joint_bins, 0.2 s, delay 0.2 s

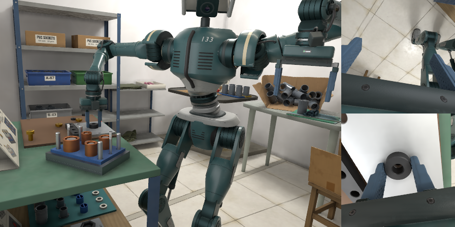R joints 77 91 -105 126 -108 67 -22, 288 -384 35, 0 -1 -100, -88 48 0, 40. L joints 30 115 -21 122 114 -88 21, 293 425 279, 0 0 -100, 0 -100 0, 110. Torso joints 380. Base. Camera 1037 505 361, -82 -53 -22, -55 83 5

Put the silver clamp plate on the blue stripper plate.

137 126 142 134 141 147 125 3 128 128 127 128 128 128 128 255 128 128 128 128
